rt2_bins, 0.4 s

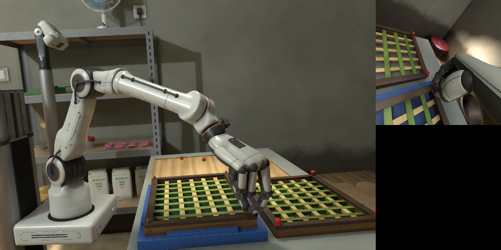R 702 -334 850, 5 -5 -100, 78 -62 7, 8, tips 21 51 176, 33 81 178, 9 79 178, -14 61 80, -31 59 72. Base. Camera 593 -1077 1171, -6 99 -14, 100 5 -6

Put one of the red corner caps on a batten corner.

0 128 127 126 136 136 126 238 128 118 131 129 133 129 128 133 130 128 128 128 128 128 128 128 128 128
